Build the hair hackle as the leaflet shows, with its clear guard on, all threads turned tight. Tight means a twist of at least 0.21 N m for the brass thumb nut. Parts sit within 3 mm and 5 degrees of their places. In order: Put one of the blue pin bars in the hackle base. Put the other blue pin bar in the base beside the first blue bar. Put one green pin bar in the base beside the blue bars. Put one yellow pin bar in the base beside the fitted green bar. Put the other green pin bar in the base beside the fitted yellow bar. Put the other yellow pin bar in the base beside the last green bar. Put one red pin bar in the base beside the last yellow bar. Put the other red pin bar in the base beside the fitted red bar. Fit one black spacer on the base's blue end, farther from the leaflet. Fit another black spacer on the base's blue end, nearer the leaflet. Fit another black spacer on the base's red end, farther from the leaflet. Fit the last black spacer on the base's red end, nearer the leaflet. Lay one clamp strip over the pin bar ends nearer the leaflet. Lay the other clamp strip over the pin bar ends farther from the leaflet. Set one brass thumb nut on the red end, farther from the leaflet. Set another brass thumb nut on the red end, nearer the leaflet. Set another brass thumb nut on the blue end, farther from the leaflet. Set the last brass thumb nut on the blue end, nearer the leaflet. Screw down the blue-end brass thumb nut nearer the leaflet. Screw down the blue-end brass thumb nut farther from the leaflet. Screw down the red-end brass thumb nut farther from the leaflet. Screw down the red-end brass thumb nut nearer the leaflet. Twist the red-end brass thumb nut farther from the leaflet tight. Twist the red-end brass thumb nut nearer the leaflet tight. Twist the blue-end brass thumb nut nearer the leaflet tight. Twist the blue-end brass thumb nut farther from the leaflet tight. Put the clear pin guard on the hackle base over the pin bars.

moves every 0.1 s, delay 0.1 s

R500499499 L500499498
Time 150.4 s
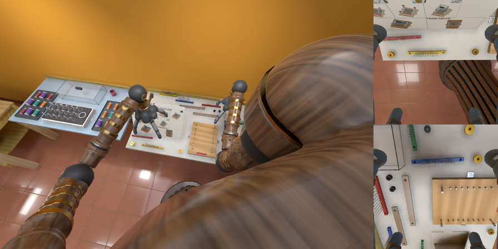C561 R574719390500600500417500444196t500390679i609500679m500609679r391500679e549673292 L444696358500600500583500556196t500610679i610500679m500390679r390500679e395643268

R498497501501500500500 L496498498
R496493504503500500500 L490496497500499500500
R492488508505500500500 L481492496
R489483512506500501500 L473488494500498500500
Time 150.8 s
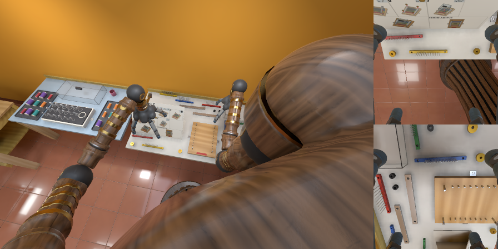C561 R573718392500600503417501444196t500390679i609500679m500609679r391500679e549673291 L441695358500600500582500557196t500610679i610500679m500390679r390500679e394643267

R486479515508500501500 L465484492500497500500e483496490
R484475517509500501500 L459482490500497500500e479495488
R482472518510499502500 L456481488500497500500e479495486
R480470519511499503500 L456481487500497500500e481495486
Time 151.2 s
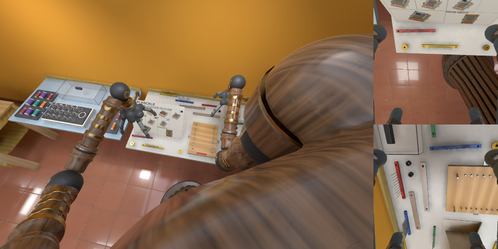C561 R567708400499599515417507444196t500390679i609500679m500609679r391500679e549673293 L425688355500600500580500560196t500610679i610500679m500390679r390500679e387643262

R478469518511499503500 L457480485500497500500e481494486
R477469516510499503500 L457481483499497500500e481494485
R476468513509499503500 L457481482499497500500e482494485
R475468512509498503500 L458480481499496501500e480491484
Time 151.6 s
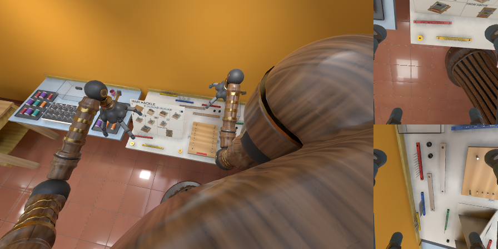C561 R557694409494595530418512445196t500390679i609500679m500609679r391500679e549673294 L405680349501600500577499564196t500610679i610500679m500390679r390500679e378641254

R474468510509498504500 L459480480500496501500e469480482
R474468508509498504500 L459480478500497500500e458469479
R472469505509497504500 L459480475499497500500e455462476
R471469504508496505500 L461480475499497500500e456457475
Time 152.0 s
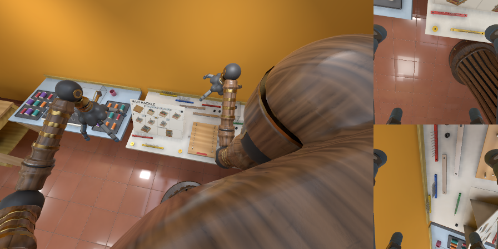C561 R545680414488590542419516444196t500390679i609500679m500609679r391500679e548672296 L387671340500600501574500568196t500610679i610500679m500390679r390500679e365633244

R471469502507496505500 L462480474500497499500e461457472
R471470500506496504500 L463479472500496499500e466460470
R471471498506496504500 L465479471499496500500e474467470
R470471497505496505500 L466480470499497500500e478467470
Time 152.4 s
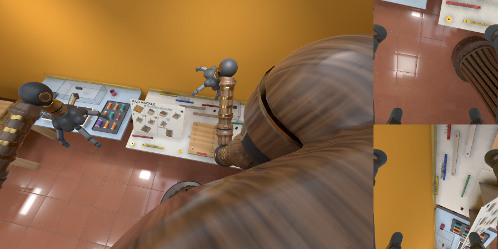C561 R531666416480584550421517441196t500390679i609500679m500609679r391500679e548672298 L370662328500600500570500571196t500610679i610500679m500390679r390500679e348615230

R468472494504495505500 L467479469500497499500e481469468
R469474492504494504500 L467479468500496499500e487479468
R468475489503494504500 L469479467500496500500e488475467
R468477487501494504500 L471479466499497500500e488469466
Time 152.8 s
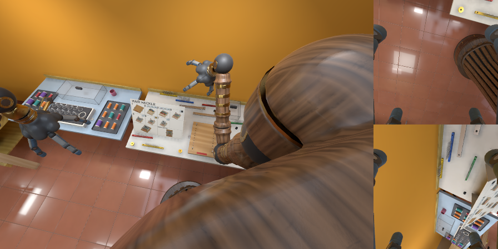C561 R517654413471579554425516436196t500390679i609500679m500609679r391500679e548671301 L355653315500600501566499575196t500610679i610500679m500390679r390500679e340603215

R468480484500494504500 L472479464499497500500e493477467
R469482481499493503500 L474480464500497500500e495475465
R469483479498493502500 L475480463500496500500e495468463
R470486476496494502500 L476479462499496500500e499477466
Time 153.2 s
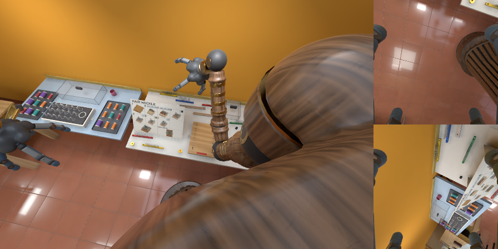C561 R500645405462578549431512428196t500390679i609500679m500609679r391500679e546670306 L341644297500600501562500579196t500610679i610500679m500390679r390500679e336588193

R477491479496495501500 L482482469499497500500e502490474
R486495486497497500500 L490488480e501493486
R492498490497498500500 L495493487499499500500e500494491
R494498492497498500500 L496493489e501495491
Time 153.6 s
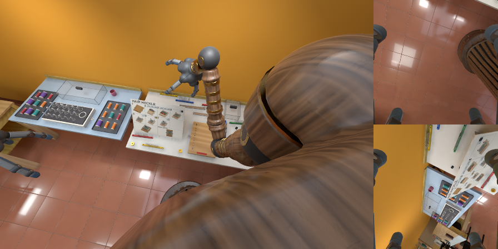C561 R492642398460580544434508425196t500390679i609500679m500609679r391500679e545669310 L335638288500600500560500580196t500610679i610500679m500390679r390500679e337584185

R494498492497498500500e508496509 L496492488500499500500e500488490
R494497490497498500500e518495513 L495492487e500482489
R494497489498498499500e525493517 L495492486500499500500e500483490
R493497488497499499500e531490521 L496492486500498500500e501488490
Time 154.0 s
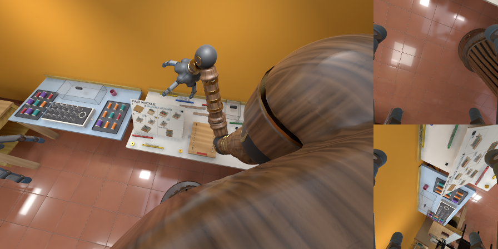C561 R488641393459582540436506423196t500390679i609500679m500609679r391500679e548668313 L332636282500600500558500581196t500610679i610500679m500390679r390500679e337580179

R495500487495499499500e534488523 L495492485
R495502487495498499500e530486522 L495491485500499500500
R494501487495498498500e524486521 L495491484500498500500
R494500487495499498500e521484523 L495491483
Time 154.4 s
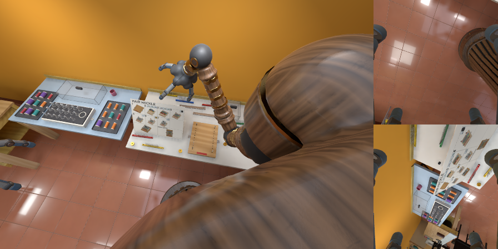C561 R484641388461585535438503422196t500390679i609500679m500609679r391500679e561663321 L329632275500600500556499583196t500610679i610500679m500390679r390500679e338576173

R495501483493500497500e528477530 L493488477499498500500
R496504477491501495500e534469539 L491484469499497500500
R499505475490502494500e532462542 L490481463500497500500
R502505475489504493500e527458543 L490480459500497500500e514473466
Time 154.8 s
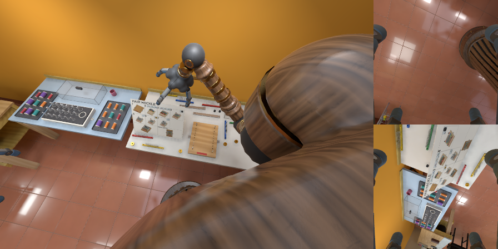C561 R482643379468591526436499423196t500390679i609500679m500609679r391500679e574654333 L325627264500600500553500585196t500610679i610500679m500390679r390500679e342573164

R505504477489505492500e520457541 L491478456500497500500e516467465
R508504480489506491500e514459537 L492477456500496500500e518479468
R509503482490506491500e509462532 L494478457500496500500e519489471
R509502484492507492500e506466527 L495479457499496500500e519490472
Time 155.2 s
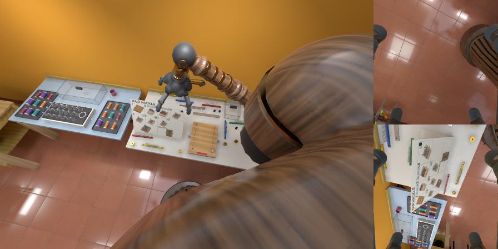C561 R484646369482597514429497430196t500390679i609500679m500609679r391500679e584636350 L320617245500600501549499587196t500610679i610500679m500390679r390500679e350563148

R509501487493507493500e503471522 L497481460499497500500e519491475
R508500489494506494500e501476518 L499483465499497500500
R507500492495504495500e500480514 L501486473
R506500495497503496500e501484511 L502490482500499500500
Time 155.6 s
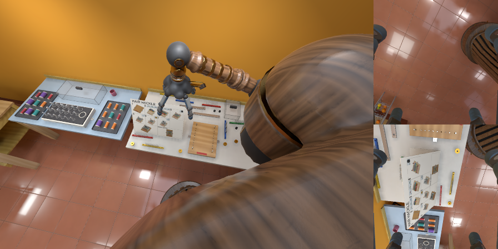C561 R488647363494600506422499438196t500390679i609500679m500609679r391500679e586623360 L318609228500600500545500590196t500610679i610500679m500390679r390500679e359559135

R504499497498502498500e501489507 L502494490500499500500
L502497496
hold
R502500499
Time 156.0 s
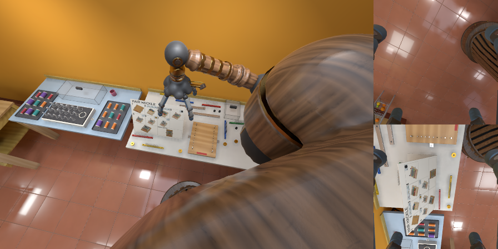C561 R489647362497600504420500440196t500390679i609500679m500609679r391500679e587619363 L318608224500600501544499590196t500610679i610500679m500390679r390500679e362558132

hold
hold
hold
R503499500 L503498499
R504499500 L504498499
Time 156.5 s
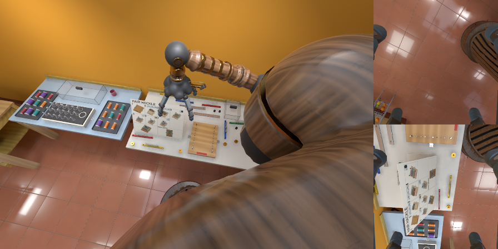C561 R489647362497600504420500439196t500390679i609500679m500609679r391500679e587619363 L318608224500600500544500590196t500610679i610500679m500390679r390500679e362558132

hold
R502500499
hold
hold
B501501498
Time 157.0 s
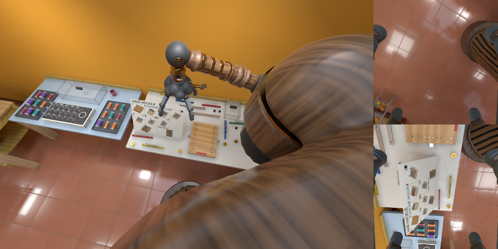C561 R490647362497600504420500439196t500390679i609500679m500609679r391500679e587619363 L319608224500600500544500590196t500610679i610500679m500390679r390500679e362558131

B503506493
B505512485
B508519477
B512525469
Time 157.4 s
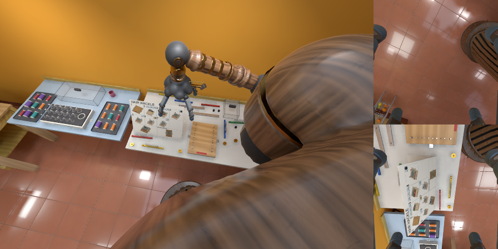C561 R489647362497600504420500439196t500390679i609500679m500609679r391500679e586619362 L318607224500600500544500590196t500610679i610500679m500390679r390500679e361558131

B515530462
B517535456
B519540450
B522544444
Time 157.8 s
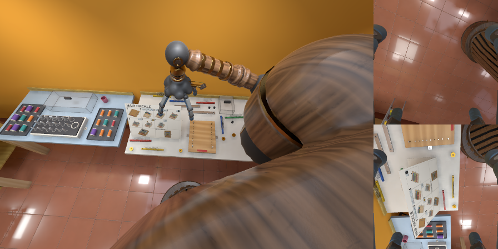C561 R489647362497600504420500439196t500390679i609500679m500609679r391500679e587619363 L318608225500600500544500590196t500610679i610500679m500390679r390500679e362558132

B524547439
B526550435
L501499500 B527552432
B529554430
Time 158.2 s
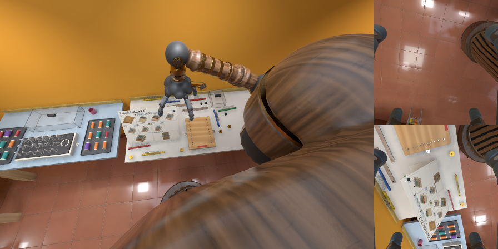C561 R489647362497600504420500439196t500390679i609500679m500609679r391500679e587619363 L318607225500600500544500590196t500610679i610500679m500390679r390500679e362558132

B529556428
B530557427
B529556427
B529555428
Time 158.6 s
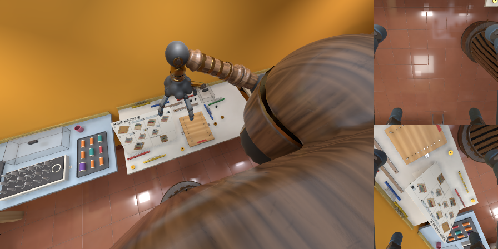C561 R490647362497600504420500439196t500390679i609500679m500609679r391500679e587619363 L318608225500600500544499590196t500610679i610500679m500390679r390500679e362558132

B528554430
B527552433
B525549436
B523546441
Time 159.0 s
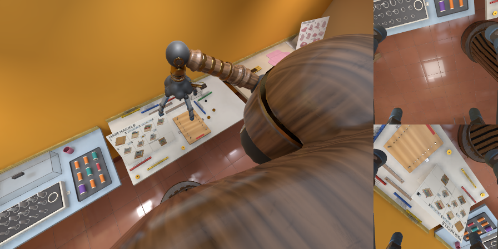C561 R490647362497600504420500439196t500390679i609500679m500609679r391500679e588619363 L319608225500600500544500590196t500610679i610500679m500390679r390500679e363558132

B521542446
B519538452
B516533458
B513527465
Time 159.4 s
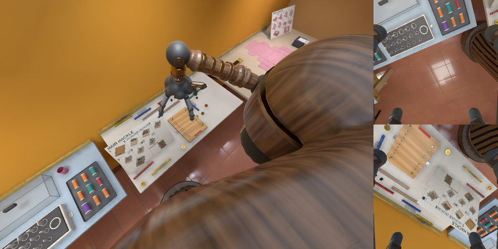C561 R490647362497600504420500439196t500390679i609500679m500609679r391500679e589619363 L319608224501600500544500590196t500610679i610500679m500390679r390500679e363558132

B510522472
B508516479
B505510487
hold
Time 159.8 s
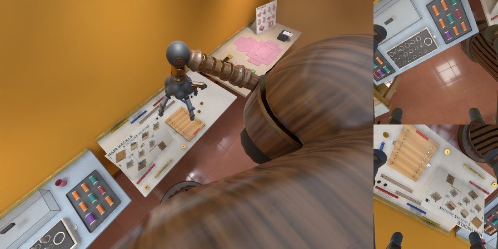C561 R491647362497600504420500439196t500390679i609500679m500609679r391500679e589619362 L319608224500600500544500590196t500610679i610500679m500390679r390500679e364558131

hold
hold
hold
hold
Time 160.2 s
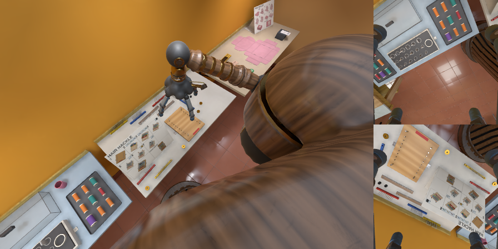C561 R490647361497600504420500439196t500390679i609500679m500609679r391500679e588619362 L319607224500600500544500590196t500610679i610500679m500390679r390500679e363558131

hold
hold
hold
hold
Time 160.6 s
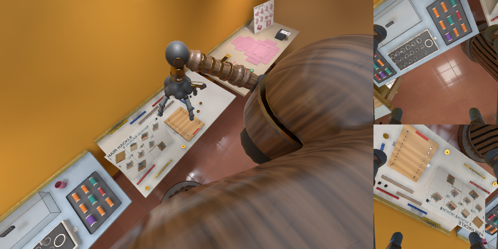C561 R490647362497600504420500439196t500390679i609500679m500609679r391500679e587619363 L319608224500600500544500590196t500610679i610500679m500390679r390500679e363558131

hold
hold
R501502500 L502501500
R501505500e498505501 L501505500e498505502
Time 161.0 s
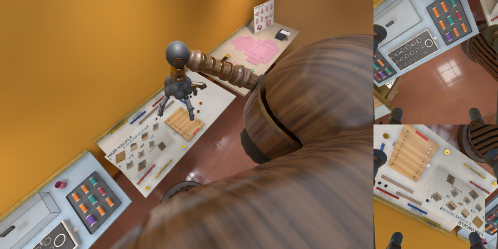C561 R490647362497600504420500439196t500390679i609500679m500609679r391500679e587619363 L319607224500600500544500590196t500610679i610500679m500390679r390500679e362558131

R501509499e499509501 L501508500e498510502
R502512499e499513501 L502511500e498513502
R502515500e499516501 L502514499e499516502
R502518500e499519501 L502518499e499519502
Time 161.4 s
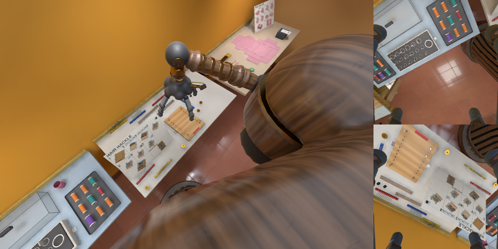C561 R490647361497600504420500439196t500390679i609500679m500609679r391500679e587619362 L319608224500600500544500590196t500610679i610500679m500390679r390500679e362558132

R502521500e499521500 L502521500e498521502
R502525500e500522499 L502524500e498523502
R502525499e500522499 L502524500e499524501
R502522499e500522499 L502522499e499523501
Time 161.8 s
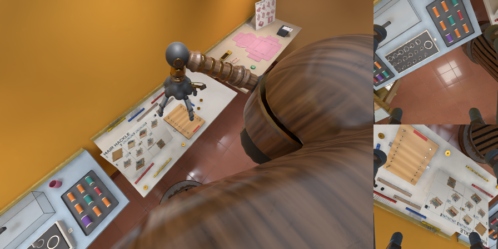C561 R490648362497600504420500439196t500390679i609500679m500609679r391500679e588619362 L318609224500600500544500590196t500610679i610500679m500390679r390500679e362559131

R502520500e499520500 L502519499e499520501
R502520500e499519501 L502518499e498519502
R502520500e499520501 L502519500e498520502
R502520500e499521501 L502520500e498521502
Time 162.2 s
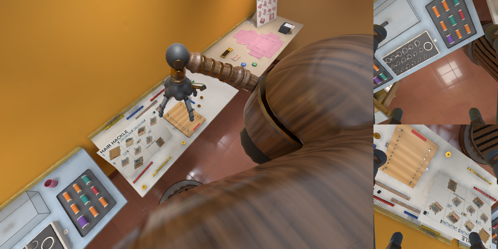C561 R490649362497600504420500439196t500390679i609500679m500609679r391500679e588620362 L319609224500600500544500590196t500610679i610500679m500390679r390500679e363559131

R501520499e498521501 L502520500e498522502
R501519499e498520501 L502519500e498520502
R502518500e499519501 L502517499e498519502
R502520500e499520500 L502519499e499520501
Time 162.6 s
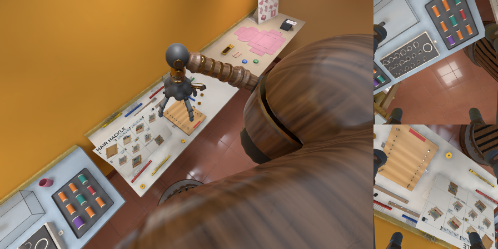C561 R490649361497600504420500439196t500390679i609500679m500609679r391500679e588620362 L319609224500600500544500590196t500610679i610500679m500390679r390500679e362559131

R502520500e499520500 L502519500e499520502
R502519499e499519501 L502518500e498519502
R502518499e499519502 L502517500e498519502
R501520500e499520501 L502519499e498521502
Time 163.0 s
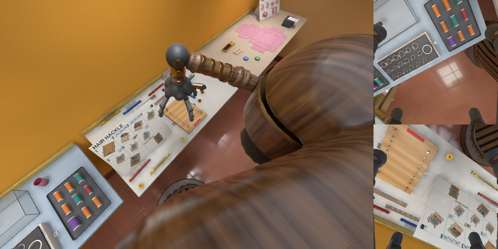C561 R490649362497600504420500439196t500390679i609500679m500609679r391500679e588620362 L319609224500600500544500590196t500610679i610500679m500390679r390500679e362559131

R501520500e499520500 L502519499e499520502
R502519500e499519500 L502518500e499519502
R502520499e499519500 L502519500e498520502
R502519499e499519501 L502519500e498520502
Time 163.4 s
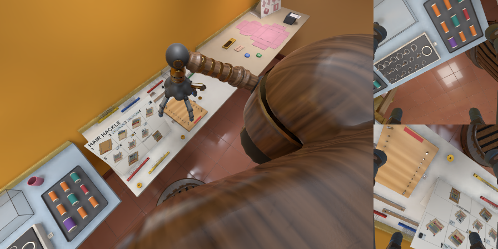C561 R490649362497600504420500439196t500390679i609500679m500609679r391500679e588620362 L319609224500600500544500590196t500610679i610500679m500390679r390500679e362559131

R501519500e499520501 L501519499e499520502
R501518500e498519501 L501517499e499519502
R501519500e499519501 L502518500e499519502
R502519500e499520501 L502518500e498519502
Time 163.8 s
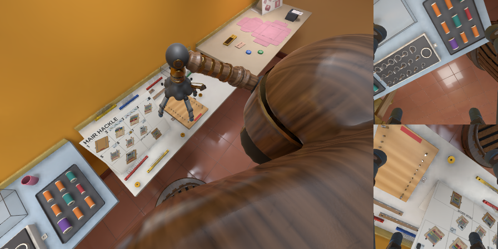C561 R490648362497600504420500439196t500390679i609500679m500609679r391500679e588620362 L318609224500600500544500590196t500610679i610500679m500390679r390500679e362560131

R502520500e499521500 L502519500e498521502
R502519499e499519500 L502518500e499520501
R501519499e499519501 L502519499e499519501
R501520500e499520501 L501519499e499520501
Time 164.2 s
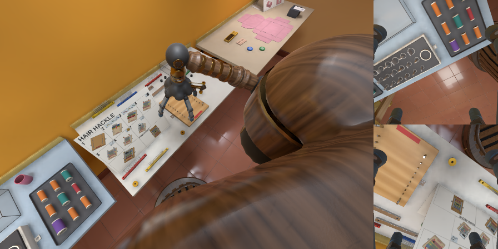C561 R490648362497600504420500439196t500390679i609500679m500609679r391500679e588620362 L319609224500600500544500590196t500610679i610500679m500390679r390500679e362560132

R502520500e499520501 L501519500e498520502
R502520500e499520501 L502519500e498520502
R501519500e499520501 L502518500e499520501
R501516499e498518502 L502515499e499518502
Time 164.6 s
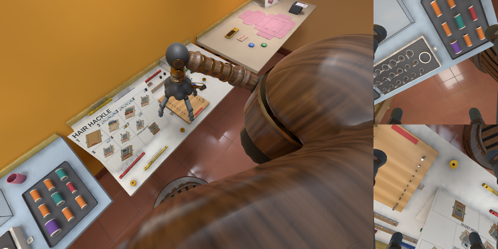C561 R490648362497600504420500439196t500390679i609500679m500609679r391500679e588619362 L319609224500600500544500590196t500610679i610500679m500390679r390500679e362559132

R502512499e498516503 L502512499e498515502
R502509500e498511502 L501509500e498511502
R501506500e499506500 L501504500
hold
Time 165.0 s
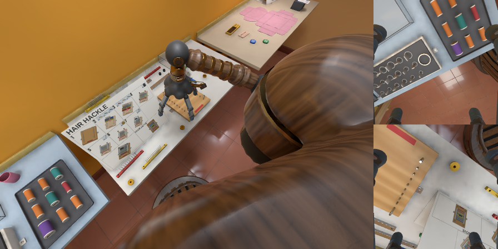C561 R490646362497600504420500439196t500390679i609500679m500609679r391500679e587618363 L318607224500600500544500590196t500610679i610500679m500390679r390500679e362558132

hold
hold
Rt500499498i499500499m500499499r501500499 L502500500
Rt500516505i487500504m500483505r513500504
Rt500526508i486500504r514500504
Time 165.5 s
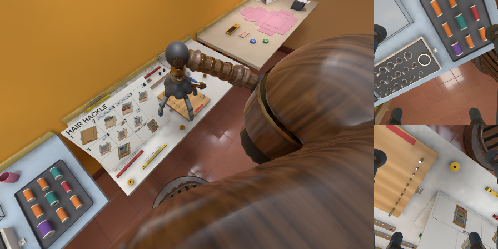C561 R490647362497600504420500439196t500390678i608500679m500608679r392500679e587619363 L318608224500600500544500590196t500610679i610500679m500390679r390500679e362558132

Rt500526507i486500504m500483504r515500504
Rt500527504i491500501m500483503
Rt500527502i493500500m500483502r507500500
Rt500527501i494500500m500483502r505500500
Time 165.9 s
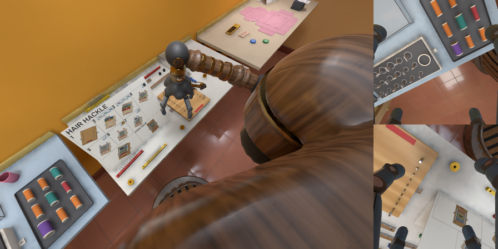C561 R490647362497600504420500439143t500424687i593500683m500587684r407500683e587619363 L318608224500600500544500590196t500610679i610500679m500390679r390500679e362558132

Rt500527498i494500500m500483501r505500500
Rt500524497i494500500m500483500r506500500
Rt500519495i494500499m500483499
Rt500514494i495500499m500483498r505500499
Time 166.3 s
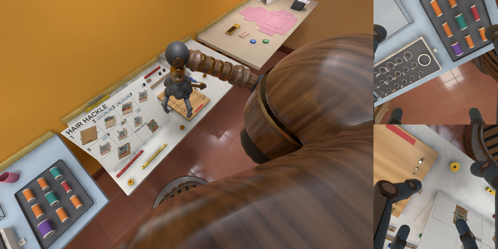C561 R490647362497600504420500439089t500457685i585500683m500566685r414500683e587619363 L318608224500600500544500590196t500610679i610500679m500390679r390500679e362558132

Rt500510494i495500499m500483498r504500499
Ri494500499m500483497r504500499
Ri494500499m500484496r505500499
R501500500i494500499m500484496r505500499
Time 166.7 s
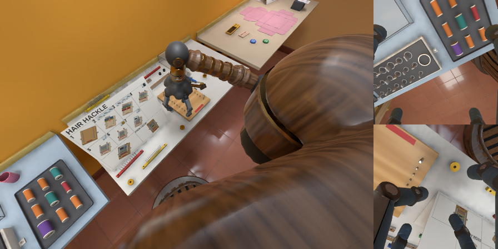C561 R490647362497600504420500439056t500470679i578500681m500546683r420500682e587619363 L318608224500600500544500590196t500610679i610500679m500390679r390500679e362558132

Ri494500499m500484495r505500499
R501500500i495500498m500485494r505500498
Ri496500498m500485493r505500498
Rm500485493r505500498
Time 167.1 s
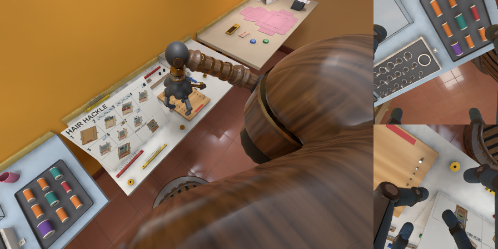C561 R489647362497600504420500439037t500470679i571500680m500527676r426500680e587619363 L318608224500600500544500590196t500610679i610500679m500390679r390500679e362558132

Rm500486492
Rm500486491
Rm500487491
Rm500487490
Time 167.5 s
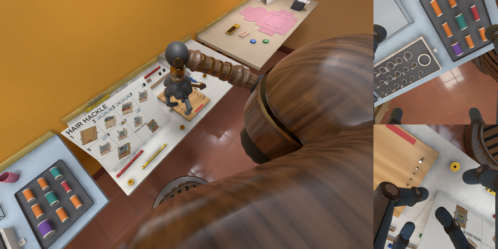C561 R489647362497600504420500439020t500470679i570500679m500510667r430500679e587619363 L318608224500600500544500590196t500610679i610500679m500390679r390500679e362558132

Rm500488490
Rm500488489
Rm500489489
Rm500490488
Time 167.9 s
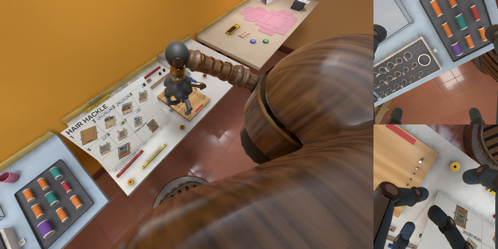C561 R489647362497600504420500439006t500470679i570500679m500495655r430500679e587619363 L318608224500600500544500590196t500610679i610500679m500390679r390500679e362558132

Rm500490488
Rm500491488
Rm500492487
Rm500492487
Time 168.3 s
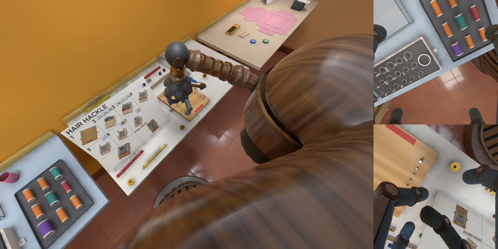C561 R489647362497600504420500439000t500470679i570500679m500484640r430500679e587619363 L318608224500600500544500590196t500610679i610500679m500390679r390500679e362558132

Rm500493487
Rm500494487
Rm500495487
Rm500497490
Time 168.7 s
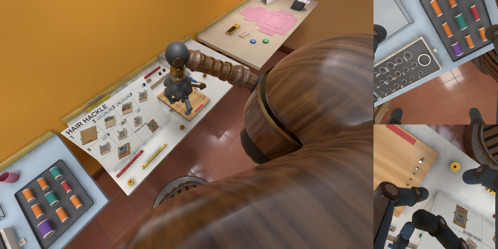C561 R489647362497600504420500439000t500470679i570500679m500476625r430500679e587619363 L318608224500600500544500590196t500610679i610500679m500390679r390500679e362558132

R500498501m500499492
R498495505500501500500m500500494e500484510
R493493511500504501500e501470517
R485496521499507501500e498462522
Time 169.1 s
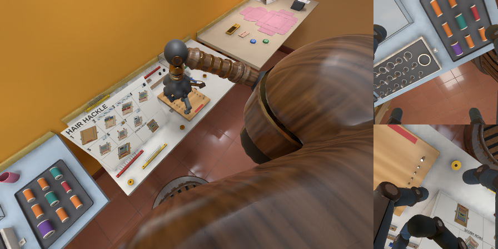C561 R488646363497600504420500441000t500470679i570500679m500474615r430500679e587616365 L318608224500600500544500590196t500610679i610500679m500390679r390500679e362558132

R479500530498509502500e493458523
R474504537498511502500e489456523
R471506541499512503500e483469518
R469507543499513503500e478490512
